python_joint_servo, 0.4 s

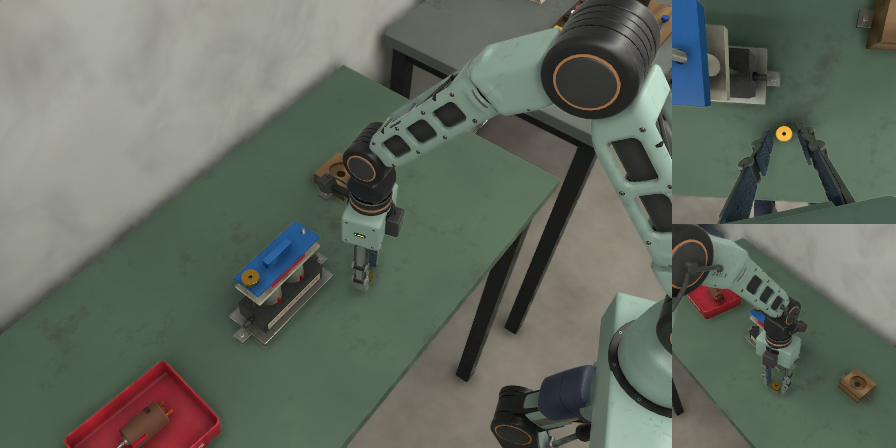R joints 12 33 -1 110 1 37 -11, 480 -103 891, 0 0 -100, -4 -100 0, 41. Torso joints 375. Base. Camera 333 531 1841, 19 -59 -79, -95 -31 1
arm.servo_j([0.212, 0.583, -0.014, 1.919, 0.012, 0.643, -0.198])
arm.gripper.move(0.041)
torso.move(0.375)
base.move(0.000, 0.000, 0.000)

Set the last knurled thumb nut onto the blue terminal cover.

arm.servo_j([0.212, 0.596, -0.014, 1.920, 0.013, 0.629, -0.197])
